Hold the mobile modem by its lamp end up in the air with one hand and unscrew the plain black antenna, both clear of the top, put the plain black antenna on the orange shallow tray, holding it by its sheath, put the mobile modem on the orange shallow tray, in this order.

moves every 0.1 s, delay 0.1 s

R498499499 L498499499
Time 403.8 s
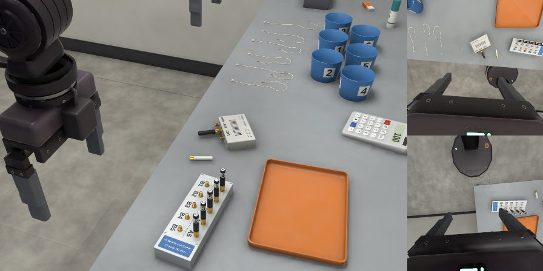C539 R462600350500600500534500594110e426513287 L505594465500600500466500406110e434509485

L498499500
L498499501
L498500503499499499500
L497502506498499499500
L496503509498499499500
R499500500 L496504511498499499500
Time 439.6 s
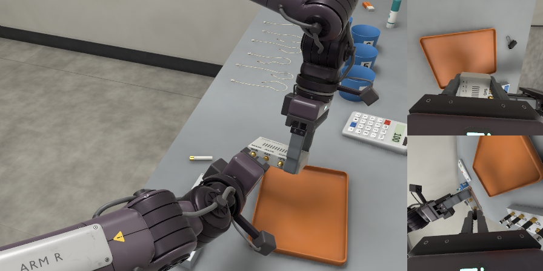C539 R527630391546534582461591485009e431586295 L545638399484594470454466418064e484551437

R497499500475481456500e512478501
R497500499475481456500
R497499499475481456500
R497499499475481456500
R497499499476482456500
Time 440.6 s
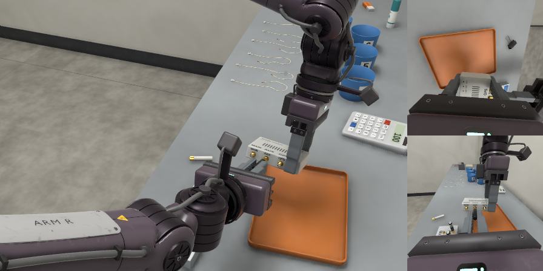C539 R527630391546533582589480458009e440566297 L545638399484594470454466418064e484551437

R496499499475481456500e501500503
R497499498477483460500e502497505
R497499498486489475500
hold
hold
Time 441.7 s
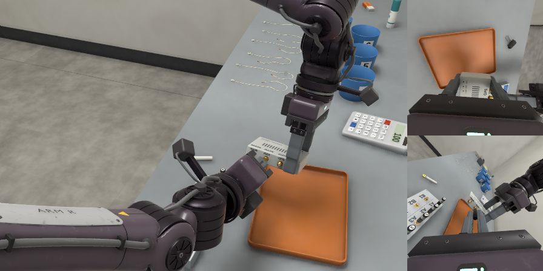C539 R527630391546534582561421499015e441562299 L545638399483594470454466418064e484551437

hold
R499498500506504510500
R499499500516511527500
R498499499522516539500
R498499499523518542500
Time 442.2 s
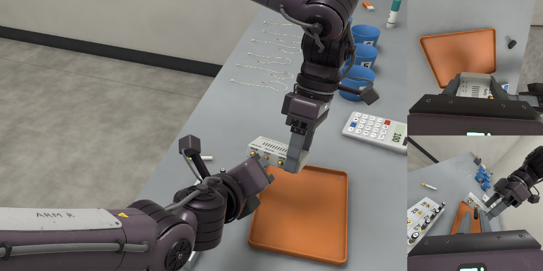C539 R527630391546534582575435486019e440564298 L545638399483594470454466418064e484551436

R498498500523518542500
R498499500524518543500
R498499500524517542500
R498499499523517542500
R499498499523518542500
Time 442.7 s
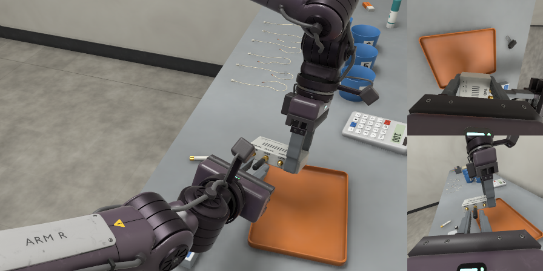C539 R527631391546534582581522446019e436574294 L545638399483594470454466418064e484551436

R499498500523518542500
R498499500523518542500
R498499499524518543500
R498499499524517543500
R498499500523517542500
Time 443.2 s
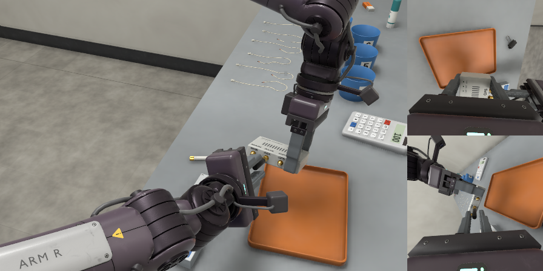C539 R527630391546534582512589456019e431585294 L545638399483594470454466418064e484551436

R499499500523518542500
R498499500523518542500e497512511
R498499500523517542500
R498499499523517542500
R498499499524518543500
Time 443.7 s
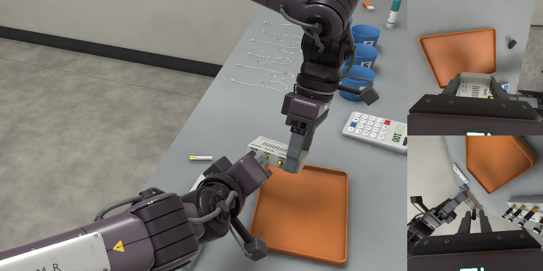C539 R527630391546534582433574507019e428593299 L545638399483594470454466418064e484551436

R499498500524518542500
R498499500523518542500
R498499500523517542500
R498499500524517542500
R499499500523518543500
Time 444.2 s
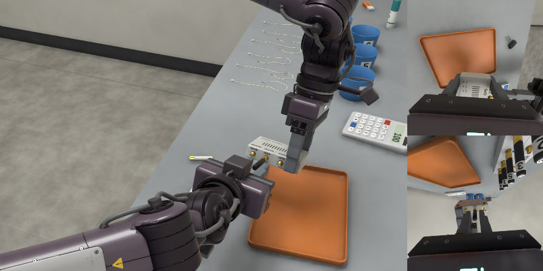C539 R527631391546534582415490552019e424601307 L545638399483594470454466418064e484551436

R499499500523518543500
R498498500524517542500
R498499499524517542500
R498498499523518542500
R498499500523518542500
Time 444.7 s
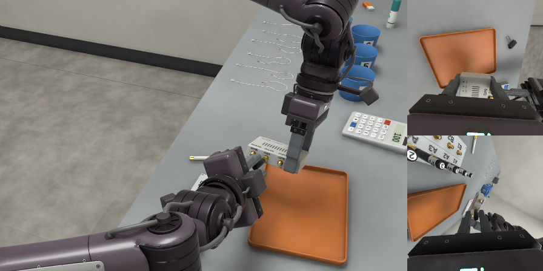C539 R527631391546534582476416548019e422605316 L545638399483594470454466418064e484551436

R498499500523518542500
R498499500523517542500e503498509
R498499500524517542500e505496500
R499498498518514533500
R499498498508507515500
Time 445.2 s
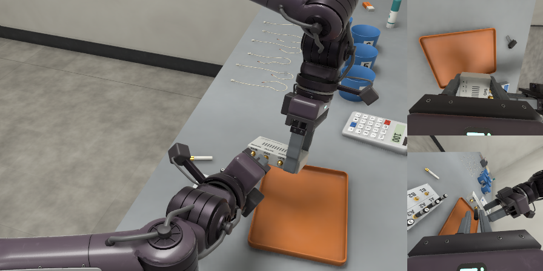C539 R527631391545534582559420501019e420607323 L545638399483594470454466418064e484551436

hold
hold
R498499500500500500481
hold
hold
hold
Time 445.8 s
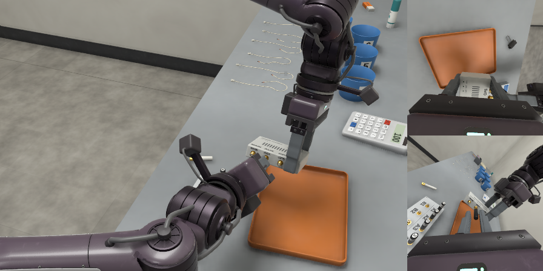C539 R527631391546535582570429491019e420607324 L545638399483594470454466418064e484551436

hold
R497499499
hold
hold
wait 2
R497499499494494488500
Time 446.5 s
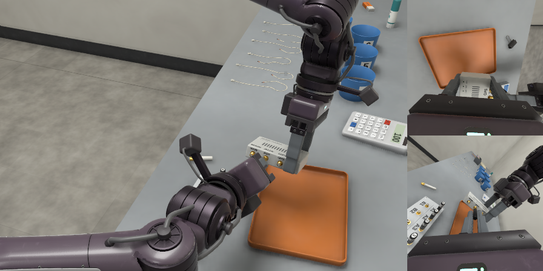C539 R527630391546535582570429491009e420607324 L544638399483594470454466418064e484551436

R497499499486489475500
R497499499481485465500
R497499499478482459500e508492480
R497499499476481456500
R497499499475481456500
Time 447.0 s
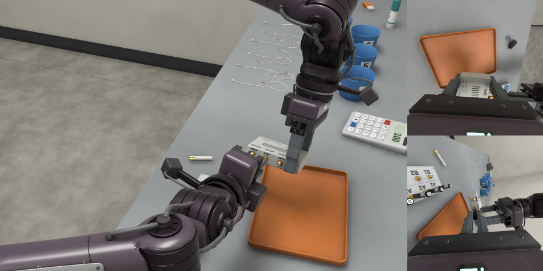C539 R527630391546534582517406529009e421606318 L544638399483594470454466418064e484551437

R497499499475482456500
R496500499475481456500
R497500499475481456500
R497500499475481456500
R497500499475482456500e510483484
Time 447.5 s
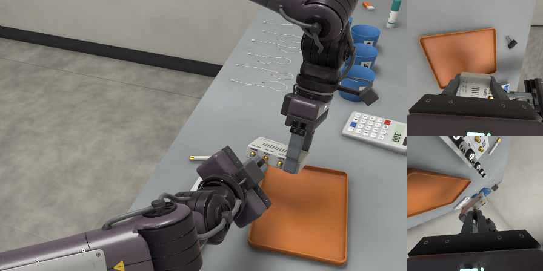C539 R527630391546534582434451557009e424602308 L545638399483594470454466418064e484551437

R497500499475482456500
R497500498475481456500
R497500498475482457500
R497500499475482456500
R497500499475482456500
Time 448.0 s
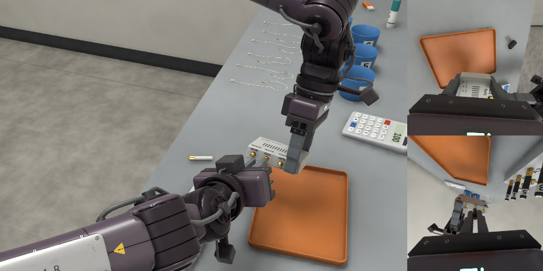C539 R527630391546534582415543530009e427594300 L545638399484594470454466418064e484551437

R497500499475482456500
R497500498475482456500
R498500498475482457500
R498500498475482457500
R497499498476482456500
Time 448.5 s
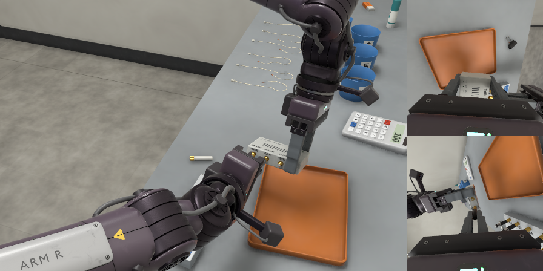C539 R527630391546534582478594473009e431585295 L545638399484594470454466418064e484551437

R497499498476482456500
R497499498475482456500
R497499498476482456500e511479504
R497499499476482457500
R497498499475482456500
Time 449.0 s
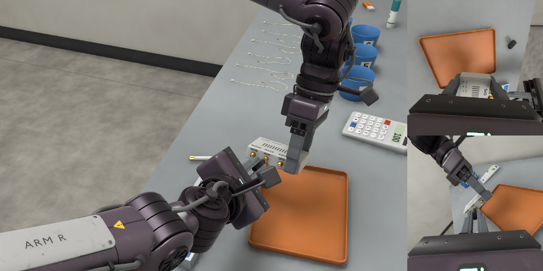C539 R527631390546534582562554443009e436574294 L545638398484594470454466418064e484551437

R497498499476482456500
R497499498476481457500
R497498498476481456500
R497498499476482456500e505491509
R496499499476482456500e502497505
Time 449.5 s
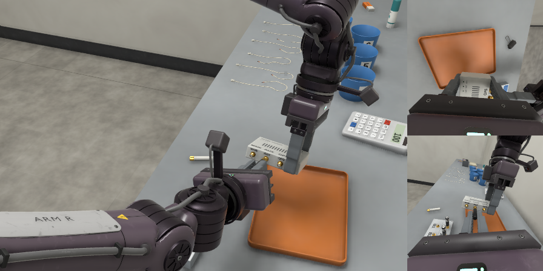C539 R527630390546534582586461468009e440564297 L544638398483594470454466418064e484551437

R496499498478483459500e503495507
R496499499486489476500e503495507
R498497501495496492500e502501505
R499498500
hold
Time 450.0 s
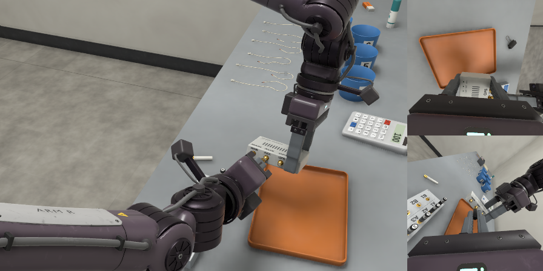C539 R526630390546534582561421499009e441561299 L545638399483594470454466418064e484551436

hold
hold
L498501505
R498499499 L502503511500501499500
R500502497502503504500 L506507516500506498500
R503505494505508510500 L508508517501511495500
